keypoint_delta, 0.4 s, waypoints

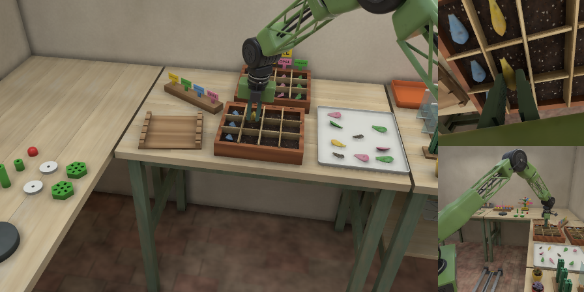R 113 758 1154, -6 100 1, 98 6 -16, 17. Base. Camera 831, 0 60 80, 100 -1 0

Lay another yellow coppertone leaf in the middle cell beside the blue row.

R498504499504500502495500502 B500500500
